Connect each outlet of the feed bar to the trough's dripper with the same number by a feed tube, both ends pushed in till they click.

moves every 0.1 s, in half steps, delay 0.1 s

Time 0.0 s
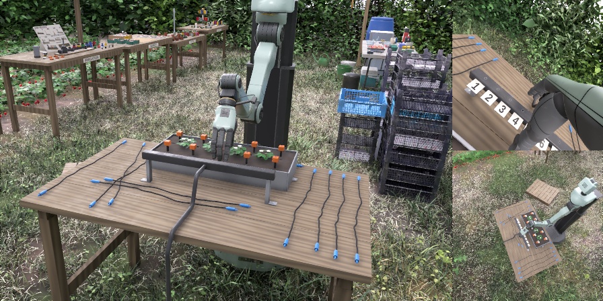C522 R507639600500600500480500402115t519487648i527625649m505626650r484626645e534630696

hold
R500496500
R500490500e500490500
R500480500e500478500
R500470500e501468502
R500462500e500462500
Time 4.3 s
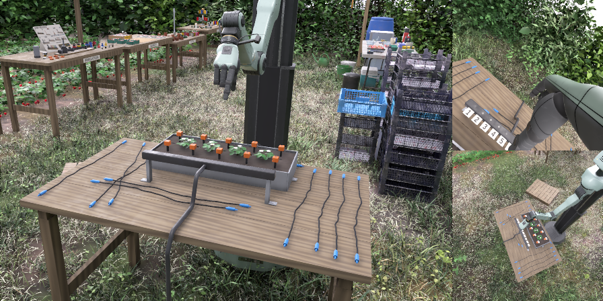C522 R507582600500600500480500402083t519487647i519625648m508553593r486548584e534573696

hold
Rm500500499
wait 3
R498504520503492508500t500501500i500496501
R499508539506484517500t500504501i500490502
R499510551508480523500t500507501i500487502
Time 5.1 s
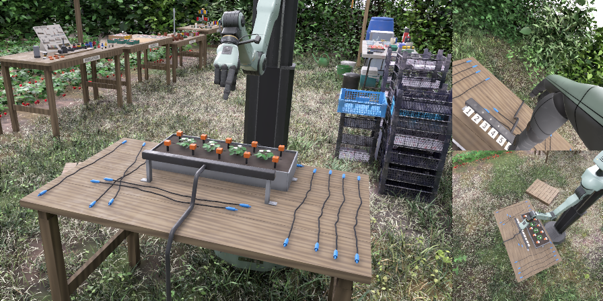C522 R506583601497600501482500402081t520487648i519624648m508552590r486548580e535574697

R497508558511474524500t500509501i500488501
R496510567514468527500t500510500i500489500
R494510572514466529500t500510500i500490498
R494510572514464529500t500510500i500490492
R493510570514464529500t500510499i501490487
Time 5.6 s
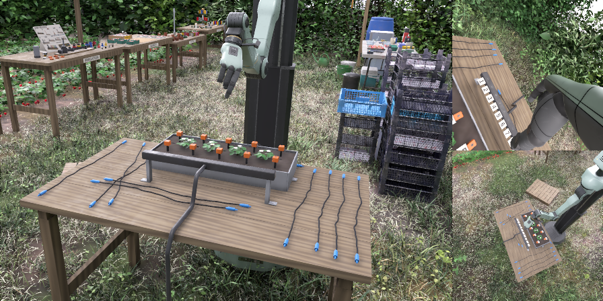C522 R504585619472596506508508401057t520501649i519603650m508552590r486548580e538580707

R494510561514468527500t500510495i502491484
R495512551512470523500t500510487i502492488
R494512542509474520500t502511482i502492494
R494510536505480515500t502509486i502491499
R497504520503490509500t501508493i501490501
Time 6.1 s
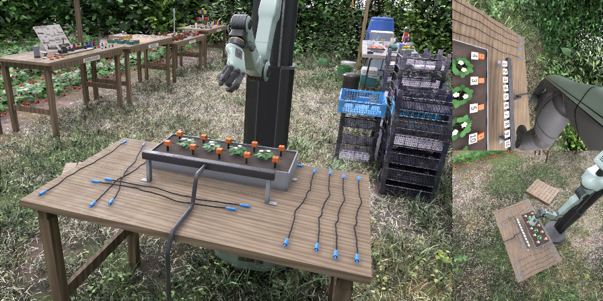C522 R501588634448585503533523409031t521519636i522587630m508552590r486548580e542585718

Rt500509498i500495500
Rt500508499i500497500
Rt500506500
Rt500502500
Rt500502500i500499500
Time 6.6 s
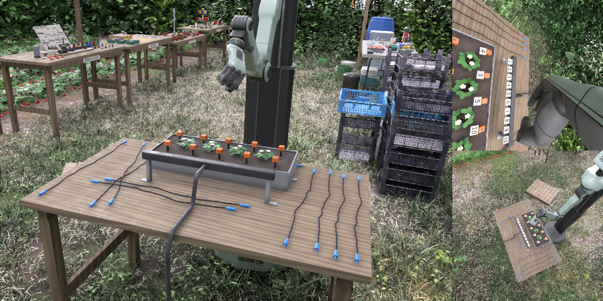C522 R501588637444583502536526411014t522532629i523578631m508552590r486548580e543586720

hold
Rt501503498i501495498m500500499r500500498
Rt500502500i500499500m500501500r501500500
Rt500502499i500497499m500500499r500500499
Rt500500501i500502501m500500501r500500501
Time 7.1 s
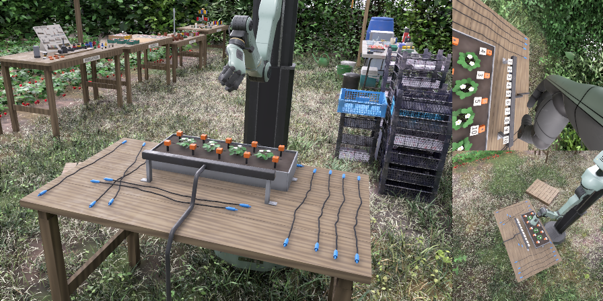C522 R501588637444583502536526411009t522536628i524575630m508552589r486548579e543586720

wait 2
B500500499
B501500495
B503500489
B505500483
B506500478
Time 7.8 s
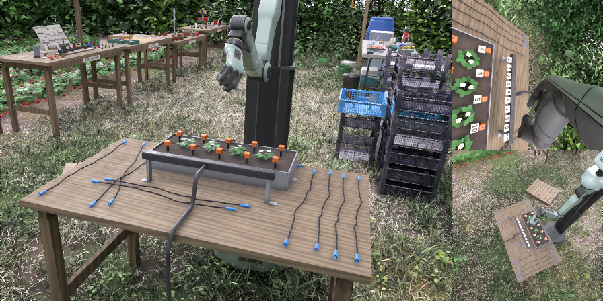C522 R498588638444583503534526410009t522536629i524577631m508552590r487548580e542586720

B507500473
R498500501 B508500468
B510500463
B511500458
B512499454
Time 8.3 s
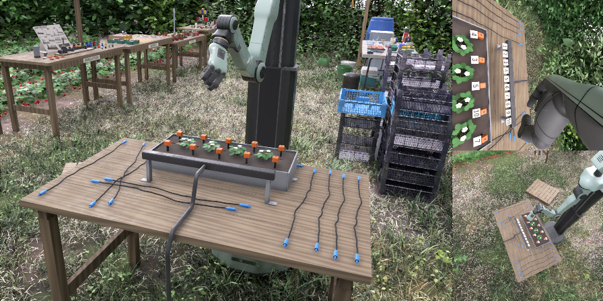C522 R483588641445583509525526407009t522536629i524577631m508552590r487548580e536586718

B513499450
R498500501 B515499447
B515499444
B516499441
B517499438
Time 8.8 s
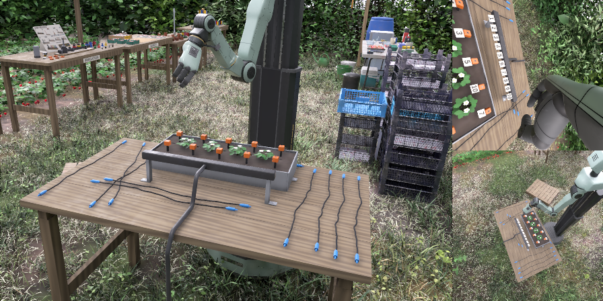C522 R453588653448583521503526404009t522536629i524577631m508552590r487548580e524586717

B517499436
B517499434
B518499433
R501500502 B518499432
B518499431
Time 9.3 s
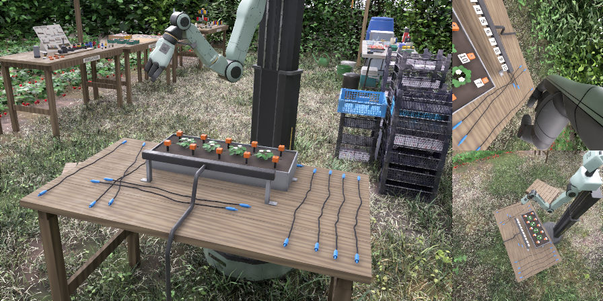C522 R424588675455583533479526406009t522536629i524577631m508552590r487548580e508586718

B518499432
B518499433
B518499433
B518499434
B517499437
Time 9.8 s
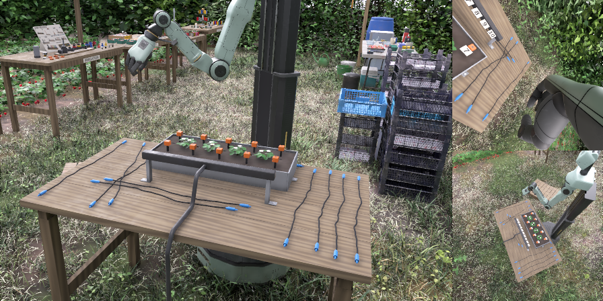C522 R401588705466583544455526415009t522536629i524577631m508552590r487548580e494586724

B516499440
B515499442
B515499445
B514499448
B513499452
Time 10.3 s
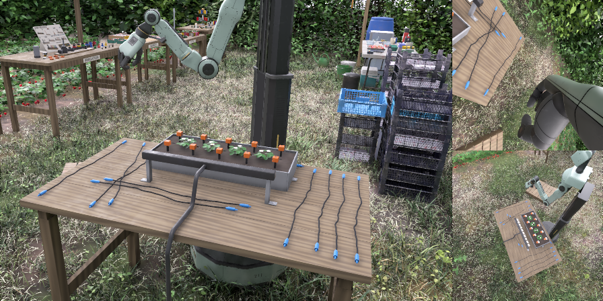C522 R388588731475583550438526426009t522536629i524577631m508552590r487548580e482586733

B511499457
B510499462
R502498499 B509499466
B508499471
R499500498 B507499476
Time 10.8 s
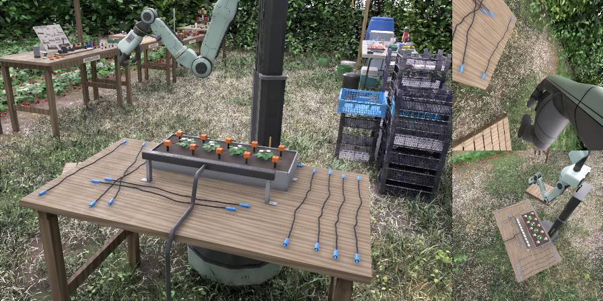C522 R383588754484583553427526437009t522536629i524577631m508552590r487548580e475586740

B505499481
B503499486
R501498497 B502499492
hold
B495499502
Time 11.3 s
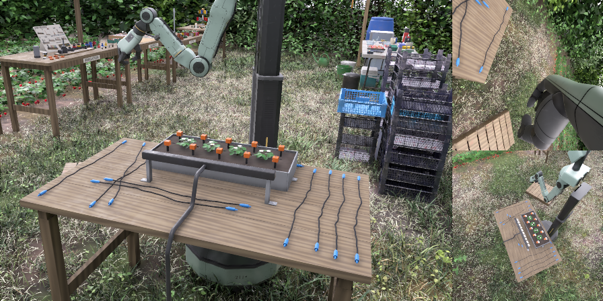C522 R381588763487583554423526442009t522536629i524577631m508552590r487548580e473586743

R500500500 B487499507
B479499511
B472499514
B465499517
B458499521
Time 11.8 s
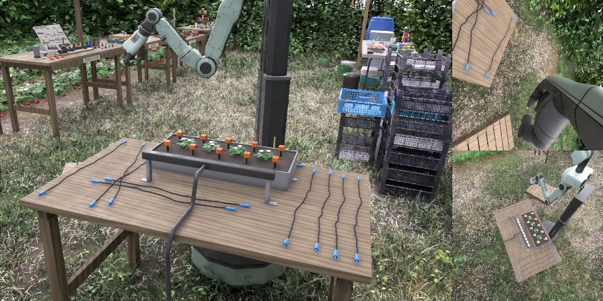C522 R391588756485583554426526438009t522536629i524577631m508552590r487548580e481586741

R502500499 B452499525
B448499529
B444498532
R502498499 B441498535
B440498535
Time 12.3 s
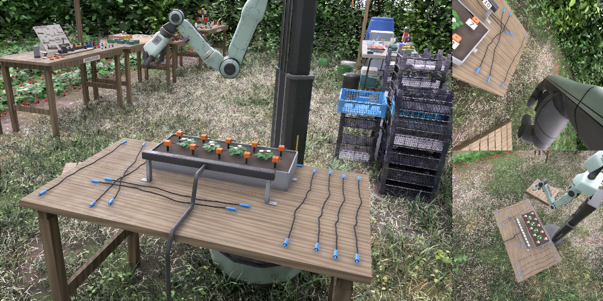C522 R418588743478583551434526430009t522536629i524577631m508552590r487548580e508586740

B440498535
B440498535
B442498534
B445499532
B449499529
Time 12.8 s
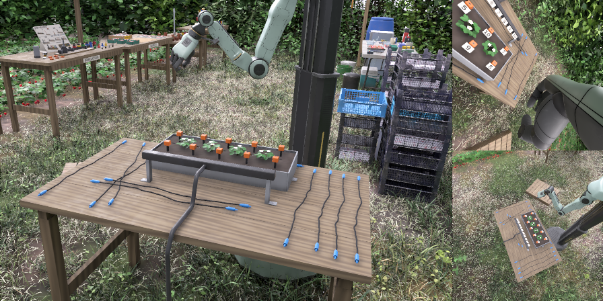C522 R452588732471583548445526421009t522536629i524577631m508552590r487548580e542586741

B454499528
B459499525
B466499520
B473500516
R496502501 B481500511
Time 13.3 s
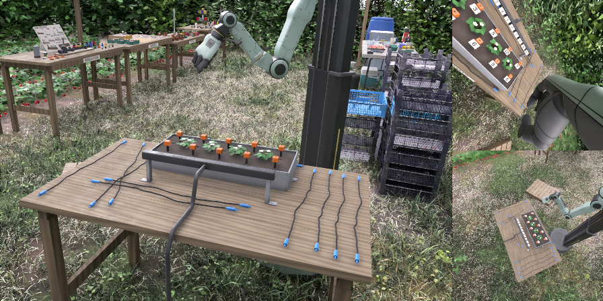C522 R476588728466583545453526416009t522536629i524577631m508552590r487548580e566586746

B489500507
hold
hold
hold
hold
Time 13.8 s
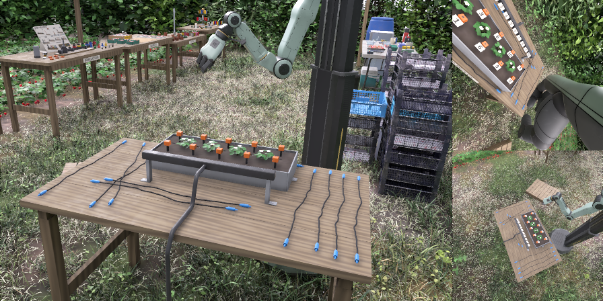C522 R480588728466583544454526415009t522536629i524577631m508552590r487548580e572586748

hold
hold
hold
hold
R518512490500504500500
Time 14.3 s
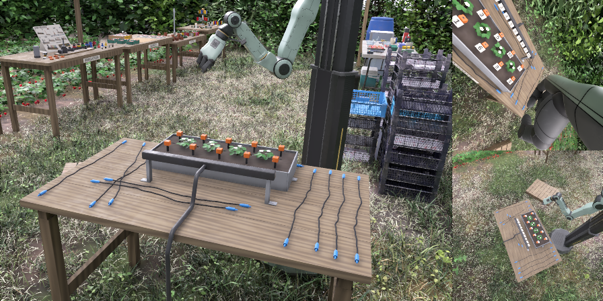C522 R480588728466583544454526415009t522536629i524577631m508552590r487548580e571586748

R540524480500508500500
R556532472500514500500
R565536467498520501500
R571544462493526498500
R579550459488530496500
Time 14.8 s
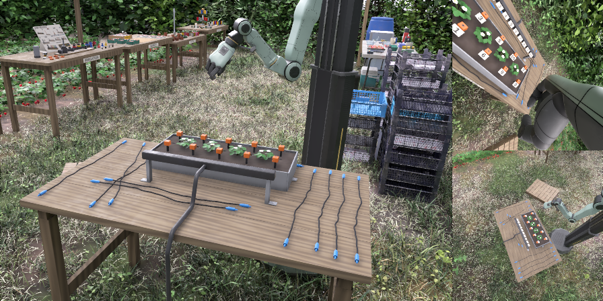C522 R494596721472584547443525422009t522536629i524577631m508552590r487548580e583589748

R584552456486530496500
R587556452486532496500
R588558450486532496500
R588558450483532495500
R586558450482532496500
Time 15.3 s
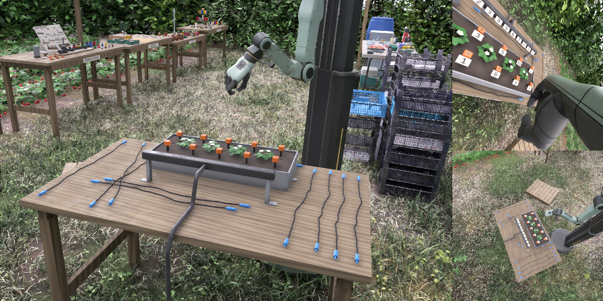C522 R518612708488590542422518440009t522536629i524577631m508552590r487548580e601592755

R586558449482532498500
R586560449485532499500
R587560446485532499500
R587560446483532500500
R585558447483532500500
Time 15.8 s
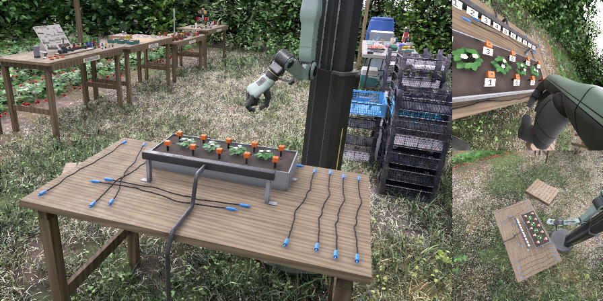C522 R543628693499596529407511464009t522536629i524577631m508552590r487548580e607591764

R586558449483532500500
R586556449485532499500
R588554448485532501500
R589554445486532503500
R591554447486532503500
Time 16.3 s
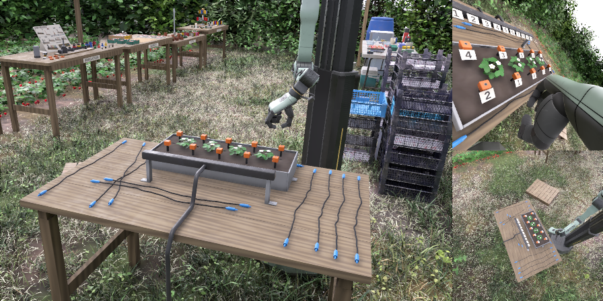C522 R568645678503599515400504493009t522536629i524577631m508552590r487548580e604591762

R594552448489534504500
R593548452491534503500
R590542454491532503500
R583538458493530505500
R572536464495526504500
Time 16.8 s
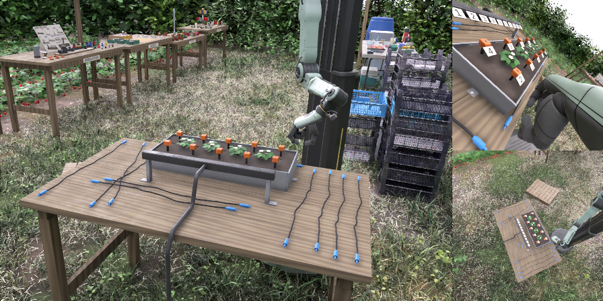C522 R591657665500600505402499521009t522536629i524577631m508552590r487548580e605591744

R561534468495522504500
R550530474497520503500
R540530480498514501500
R527528486500508500500
R514516493
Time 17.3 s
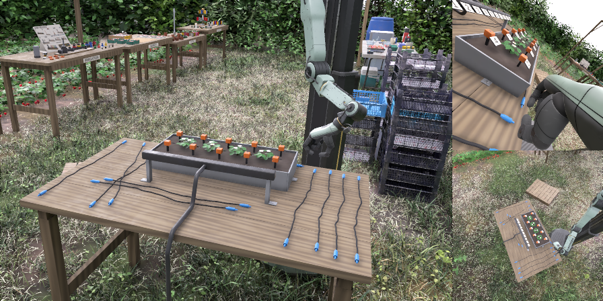C522 R607668657494600502409494540010t522536629i524577631m508552590r487548580e613587726

hold
hold
hold
R492522490499492498500
R488544479499486498500
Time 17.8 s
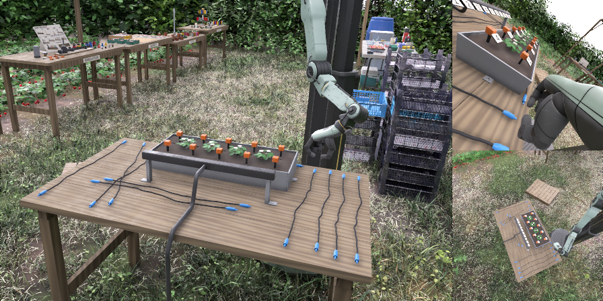C522 R608670656495600502409495540010t522536629i524577631m508552590r487548580e615585724

R485554476500484500500
R488556477500484500500
R493544487499490498500
R497528497
R498518501498498501500
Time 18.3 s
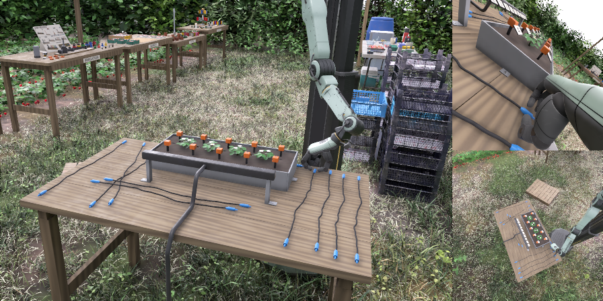C522 R605683651496600502404496529010t522536629i524577631m508552590r487548580e616582716

R500512500
hold
R500506500i499500500
Rt500503501i500497500
Rt500504501i500495501
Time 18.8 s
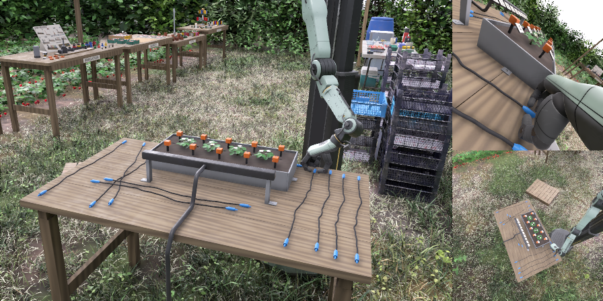C522 R605685651495600501404495528009t522537628i524577630m508552590r487548580e617581714

hold
Ri501495500
Ri501495500
Ri501495500
Rt501502501i500499501
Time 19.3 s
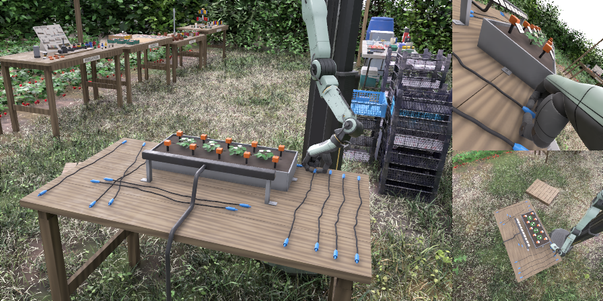C522 R606685651496600500404496528001t522541628i525569630m508552590r487548580e617581714

Rt501500500i500499500m500500499r500500499
Rt501503498i500497498m500500497r500500497
Rt502505497i501495497m500499496r500500496
Rt501505498m500500496r500500496
Rt501506499i501494499m500500496r500500497
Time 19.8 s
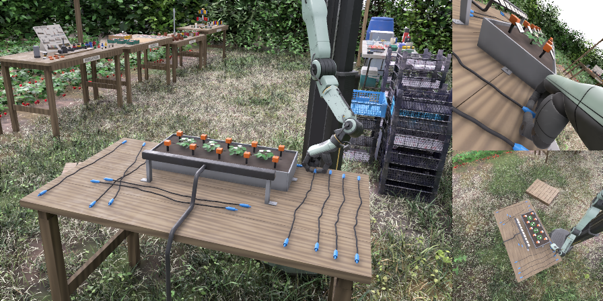C522 R605685651496600501404496528000t522542627i525568629m508552586r487548576e617581714

Rm500500496r500500497
Rm500500496r500500497
Rt501506498i501494498m500500496r500501497
R501500502t501508497i501493497m500500496r500501497
R501494502m500500496r500501497
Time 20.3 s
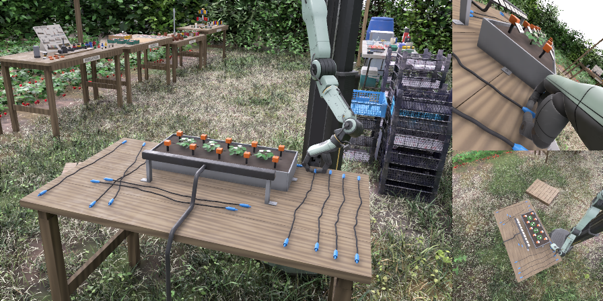C522 R605685651495600501404495528000t522542628i525567630m508552580r487549571e617581714

R500486500i501492496m500501497r500501497
R500478500t501508497r500501498
R501472508500502500500
R505466520502506499500m500501499r500501499
R513474536502510499500
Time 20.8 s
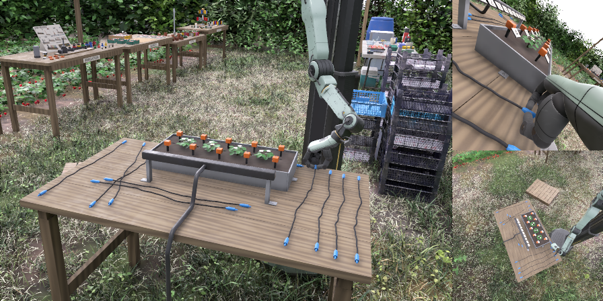C522 R606679652496600501405496530000t521542628i525566630m508553576r486551568e615583718

R519490555501510497500
R523508564501508497500
R521522558500506500500
R517526547
R512524534501502502500
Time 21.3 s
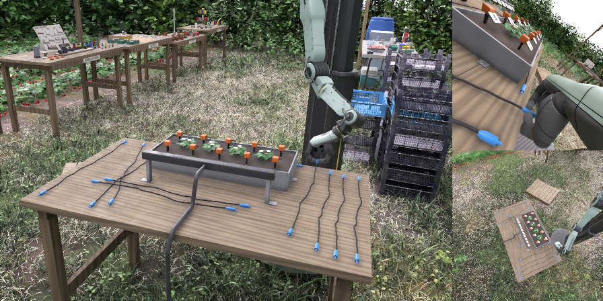C522 R610679666497600502407496536000t521542628i525566630m508554575r486551567e614588730

R507518521501502502500
R503508508500502500500
hold
hold
hold
R500508500
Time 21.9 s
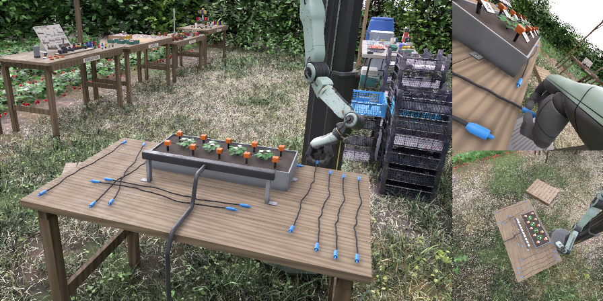C522 R612683671496600502408495538000t521542628i525566630m508554575r486551567e614588732

R500514500
R501512502501500502500t502508497i501493497
R501510502
R501508502
R501508502
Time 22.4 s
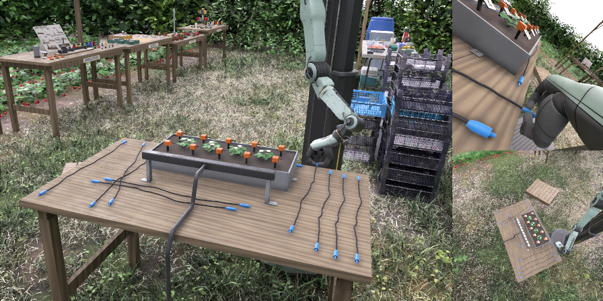C522 R612686671495600502408495538000t521542628i525567630m508554575r486551567e615587730

R500510500
R500510500
R499510498
R499510498
hold
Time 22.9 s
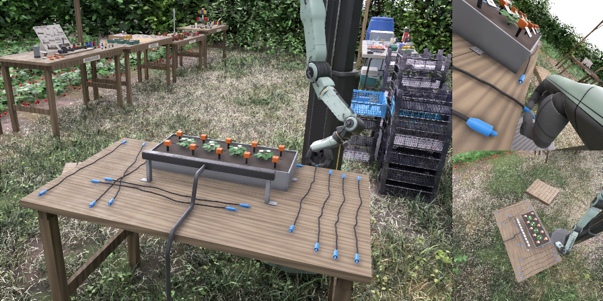C522 R612687671495600502408495538000t521542628i525567630m508554575r486551567e615587729

hold
hold
hold
hold
hold
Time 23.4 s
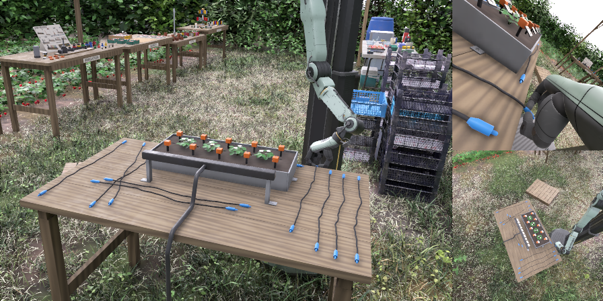C522 R612688671495600501408495538000t521542628i525567630m508554575r486551567e615587729

Rt502507498
R499504498t503513494i502488493m500499502r500500501
R499506498t504521489i504481488r500500502
R499510498t505523487i505479485m500500501r500500501
R499514498t505524487i505478485
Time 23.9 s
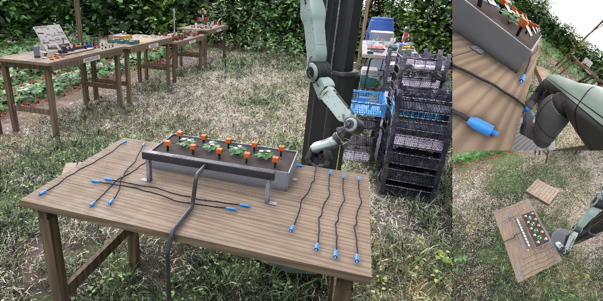C522 R612688671495600501408495538000t521542628i525567630m508553577r486551568e616587729

R500514500t505523487m500501499r500500499
R500514500
hold
R500510500
R501502504
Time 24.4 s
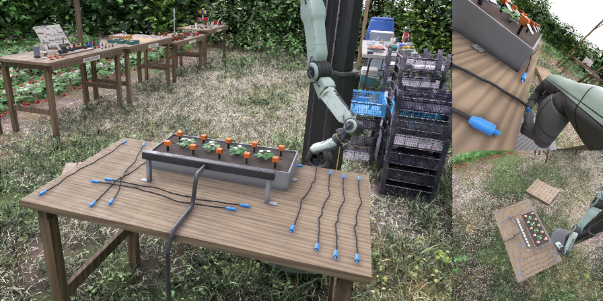C522 R612690671495600501408495538000t521543627i525567630m508554576r486551568e616586727

R504490511
R503476516
R502458512
R498446505501498497500
R491444499501492491500
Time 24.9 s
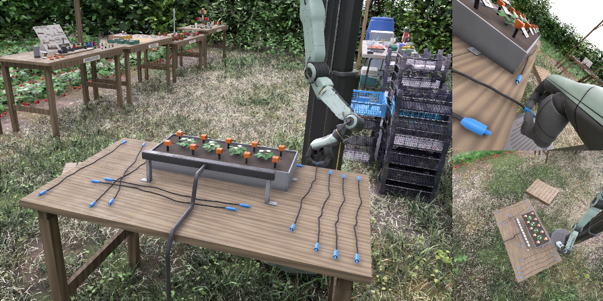C522 R613684673495600501408495538000t520543627i525566630m508554576r486551568e614589734

R482442491498488488500
R472438487494484489500
R464436481488480489500
R453430476481476488500
R446424472479474488500
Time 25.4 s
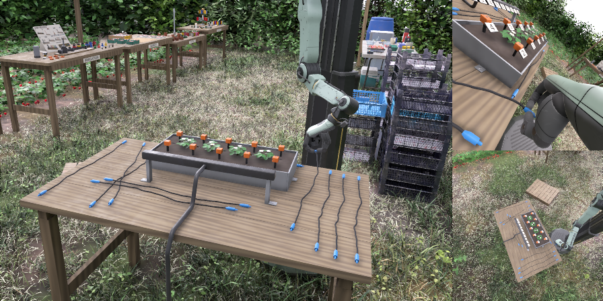C522 R608667670505600497404506526000t520543627i525566630m508554576r486551568e606591747

R439422471477474489500
R434422468476474487500
R432426471476476487500
R432430475477478489500
R434436481477480489500
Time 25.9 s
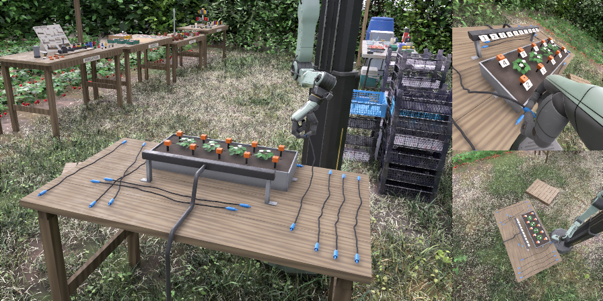C522 R592646661522596480402522499000t520543627i525566630m508554576r486551568e602591762

R434444487477482489500
R435448491478484491500t506522489
R435456497480486492500
R437464501480488492500
R438468505478490493500
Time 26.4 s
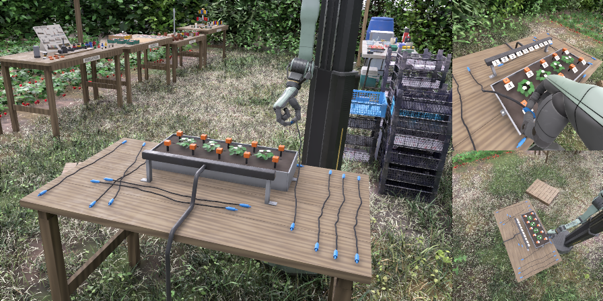C522 R574630657537587467408530476000t521544627i525567630m508554576r486551568e606591767

R438476509478490493500
R437486514478492493500
R435490514476492493500
R436502516475492496500
R437518520473494497500
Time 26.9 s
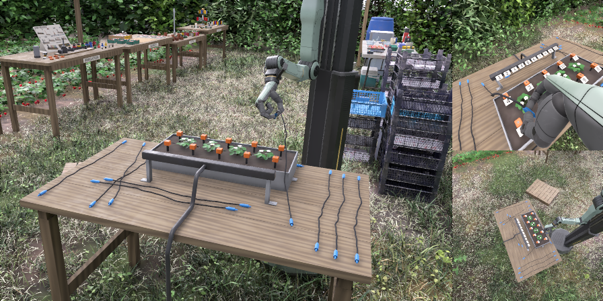C522 R557624659547575454413530461000t521544627i525567630m508554576r486551568e610591765

R438528524471496495500
R441540525468502499500
R447552525465508502500
R460558520463510504500
R473556514465510504500
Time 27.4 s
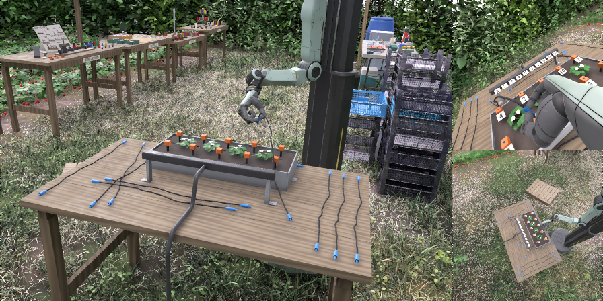C522 R540632664549557435414519452000t521544627i525567630m508554576r486551568e611591761

R484550510470510504500
R491544505477508506500
R496530501487506507500
R500512500495504504500
hold
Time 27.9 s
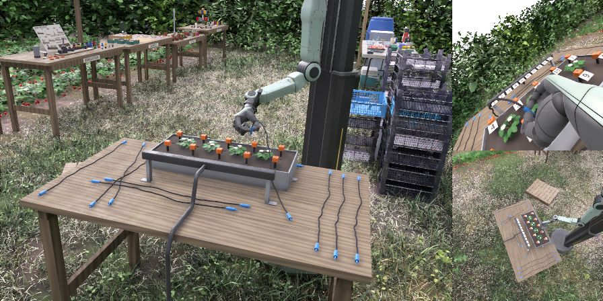C522 R535644666542541419410503456000t521544627i525567630m508554576r486551568e610591760

R502500499
hold
hold
hold
hold
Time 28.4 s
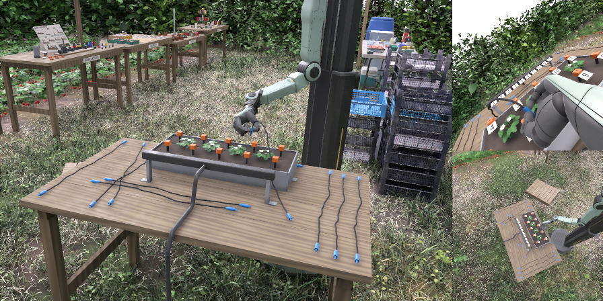C522 R535644666541541418410503456000t521544627i525567630m508554576r486551568e610591760

hold
hold
hold
hold
R507498483499494496500
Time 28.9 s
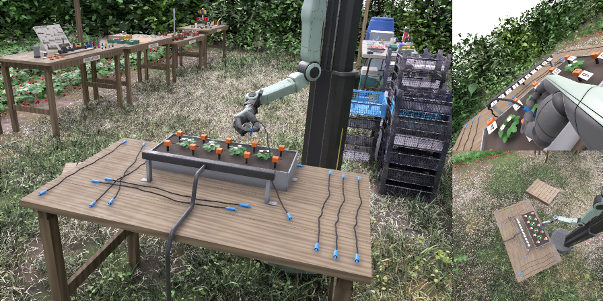C522 R535644666541541418410503456000t521544627i525567630m508554576r486551568e610591760

R515498463499488492500
R516504456499486492500t507522489i505478484
R516514461499488492500
R509512478501492496500
R502508495
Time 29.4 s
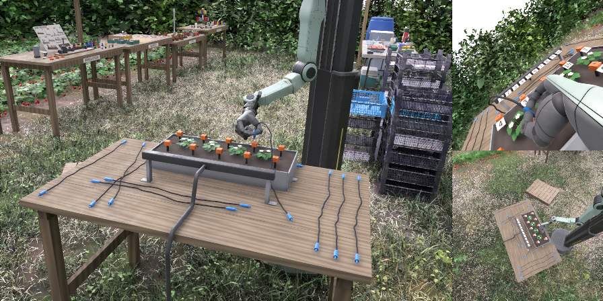C522 R539645657551537422415508448000t521544628i525567630m508554576r486551568e604592757

R501504502500500500500
hold
hold
R500502500
hold
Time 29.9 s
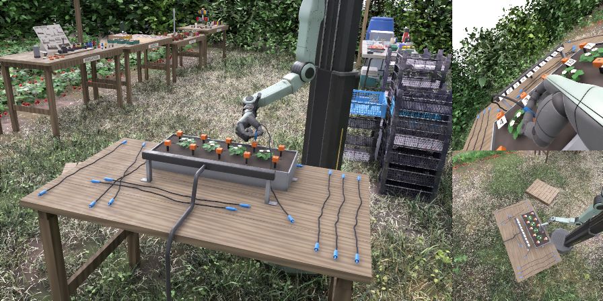C522 R539646657552537423416508447000t521544628i525567630m508554576r486551568e603592756

hold
hold
hold
hold
hold
